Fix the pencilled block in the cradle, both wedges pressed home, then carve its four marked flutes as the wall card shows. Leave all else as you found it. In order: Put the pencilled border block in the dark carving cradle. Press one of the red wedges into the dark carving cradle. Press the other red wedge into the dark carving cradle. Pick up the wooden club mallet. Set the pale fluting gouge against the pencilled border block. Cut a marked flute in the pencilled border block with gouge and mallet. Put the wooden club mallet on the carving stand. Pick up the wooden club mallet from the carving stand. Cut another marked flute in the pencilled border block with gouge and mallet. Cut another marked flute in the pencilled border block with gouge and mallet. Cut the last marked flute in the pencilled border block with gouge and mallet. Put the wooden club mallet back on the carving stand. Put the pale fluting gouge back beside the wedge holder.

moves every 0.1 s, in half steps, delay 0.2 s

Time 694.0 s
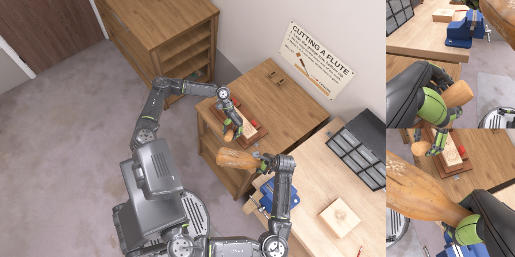C565 R564806340473590467521539590000t515546621i522549625m505543622r487547622l473546608e562768260 L537828392474581448410499544032t514478624i521431625m504432625r488436622l473434609e454784435

L498498501
L498498501
hold
L499498498
hold
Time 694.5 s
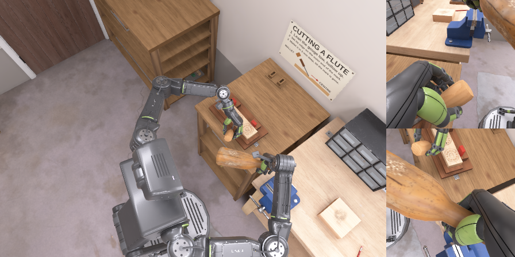C565 R564806340473590467521539590000t515546621i522549625m505543622r487547622l473546608e562768260 L537829392474581448410499544032t514478624i522431625m504432625r488436622l473434609e454784435

R499498503504502503500
R505526538506520494500
R514560581507542487500 L498498496
R529576609506550481500
R536566605506544481500t508538475i495467479 L499500498
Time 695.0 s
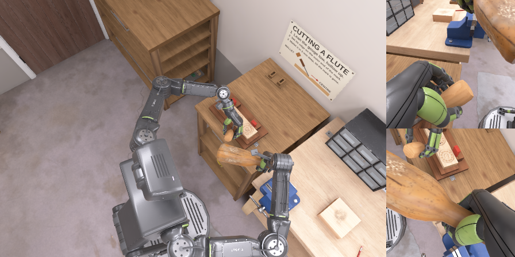C565 R565810345474592471531537588000t515546621i522549625m505543622r487547622l473546608e562769261 L537829392474581448410499544032t514478624i522431625m504432625r488436622l473434609e454784435

R498496505505504502500 Lt506462486m501509497r500505499
R450416382503464523500t509541474i496471481m501494495l501498499 Lt508461486r500505498
R441400348500456525500i495469480e514470383
R460438405502474517500t508538475i495466478e504482441 Lt504462486i499520494m500510497
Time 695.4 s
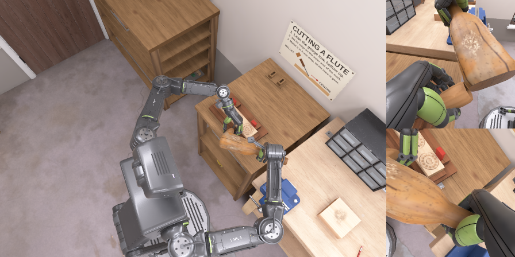C565 R567817355474593475542534584000t515545621i522548625m505542622r487547622l473547609e560773272 L537829394474581447410499544032t513479624i522431625m504432625r487435622l473434609e454784435

R488476473500492509500i495467479l500501500
hold
R499496507
Lt503462486r501504499
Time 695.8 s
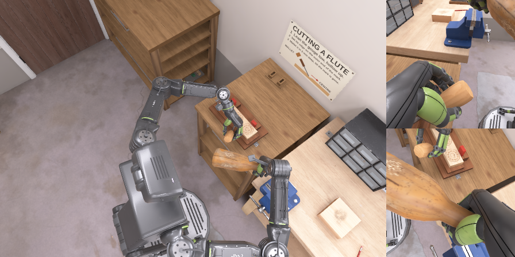C565 R560806337472591470524537590000t514546621i522549625m504543622r487547622l473547608e562769256 L537829391474581448410499544032t513478624i522431625m504431625r487435621l473434609e454784435

hold
hold
Lt502462486m500511496
L497496495
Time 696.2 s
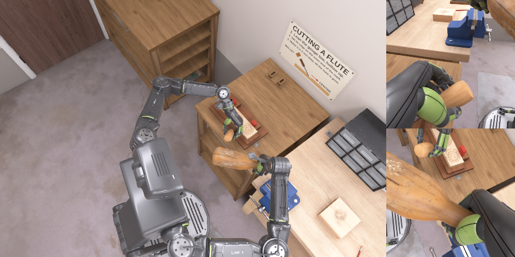C565 R560807339471591469524538589000t514546621i522549625m504543622r487547622l473547608e562769257 L537829392474581448410499544032t512478624i522431625m504431625r487435621l473434609e454784435

Rt509537476i495466478
hold
hold
L498496496
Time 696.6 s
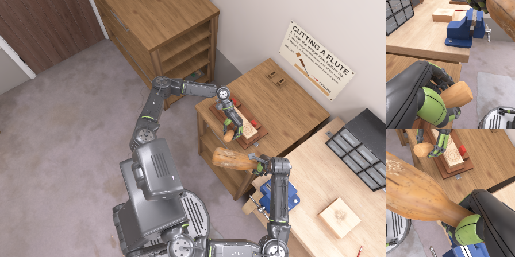C565 R560806338471591469524538589000t514546621i522549625m504543622r487547622l473547608e562769257 L537829392474581448410499544032t511478624i522431625m504431625r487434622l473434609e454784435

Lt502463486m501511496
L499490498499496503500
L498484501498494505500
L498484501497494506500
L498490501497494506500
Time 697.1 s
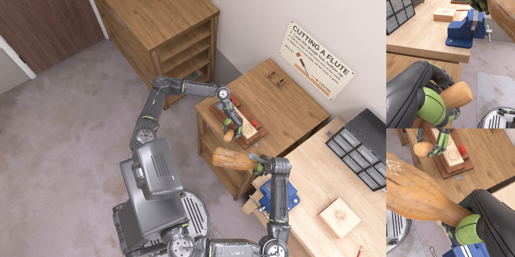C565 R560806338471591469524538589000t514546621i522549625m504543622r487547622l473547608e562769257 L537828392474581447409498542032t509478624i522431625m504431625r487433622l473434609e454784435

L500498500
L499504498
hold
Rt509536477i495465477
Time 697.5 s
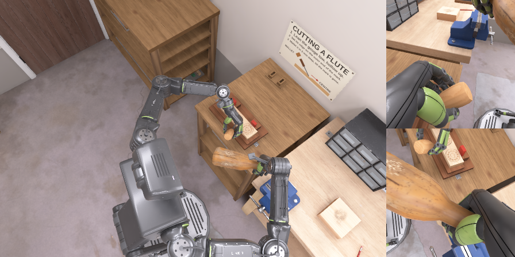C565 R560806338471591469524538589000t514546621i522549625m504543622r487547622l473547608e562769257 L537827393473579445408495539032t509478624i522431625m504430626r487432622l473434609e453783435

hold
hold
Lt506463487r501507498
hold
L500498500
L498500501
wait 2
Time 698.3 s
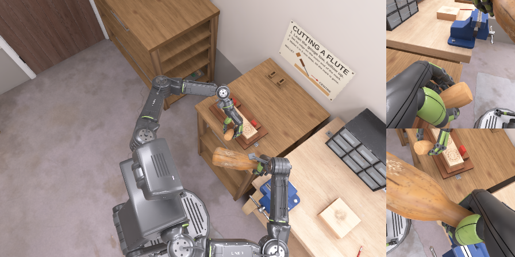C565 R560806338471591469524538589000t514546621i522549625m504543622r487547622l473547608e562769257 L537827393473579445408496539032t509478624i522431625m504430625r487433622l473434609e454783435

hold
L498492496500496504500
L500486496499494507500
L500488496499494507500
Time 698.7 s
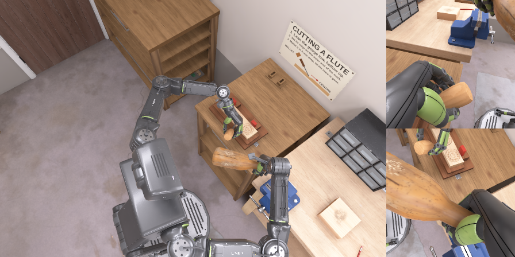C565 R560806338471591469524538589000t514546621i522549625m504543622r487547622l473547608e562769257 L537828393473579445408495539032t509478624i522431625m504430625r487433622l473434609e454783435

Rt509536478i495464476 L499494494500494504500
L497500495
L498502496
L499502498
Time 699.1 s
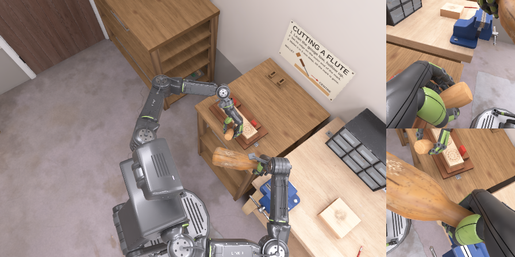C565 R560806338471591469524538589000t514546621i522549625m504543622r487547622l473547608e562769257 L537826392472577443407491535032t509478624i522431625m504430625r487433622l473434609e454783435

L499500498
hold
hold
R524520548499522494500
R548546601498542483500 L498498496
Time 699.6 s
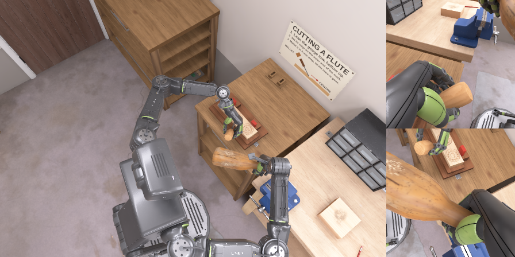C565 R560806338471591469524538589000t514546621i522549625m504543622r487547622l473547608e562769257 L537827392472577443407491535032t509478624i522431625m504431625r487433622l473434609e453783435

R556566624498550479500
R542558603501540481500
R493488490504498503500t510536477i495464475 L497496495498500501500
R449408375504462525500i496469478m501494496e520476394 Lt515461486i499517494m500510496r501506498l500501500
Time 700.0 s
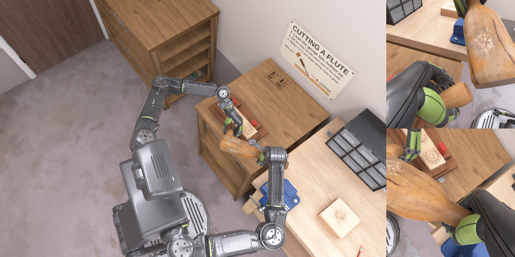C565 R568816355475593473548537580000t514546621i521548625m504543622r487547622l473547608e560770272 L537828393472578444407491534032t508478624i522432625m504431625r487433622l473434609e453783435

R445398355503460526500i495467476l500499500
R465442419503476514500t510535478i495464475 Lt511461486
R489480479 Lt507462486i498520493r500504499l500501500
R497492506498500505500
